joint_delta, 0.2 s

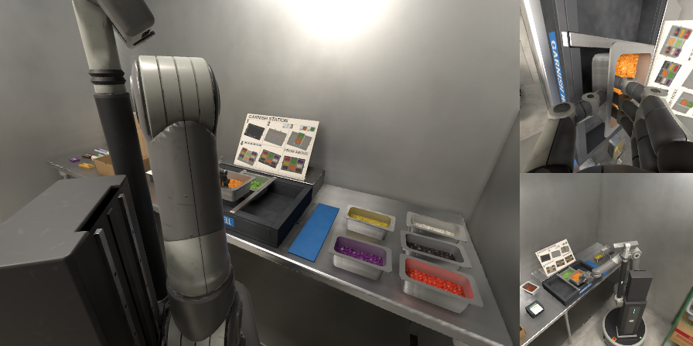R joints -73 1 28 122 -68 50 77, 114 529 155, 46 50 -73, 50 54 68, 0, tips 0 -11 174, 30 12 178, 0 11 179, -30 11 178. Torso joints 604. Base. Camera 88 -297 572, 21 89 -40, 97 -23 1

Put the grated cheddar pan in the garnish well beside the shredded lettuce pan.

R497516504522471486551500t500522489i500485493m500481491r500484493 B500500500
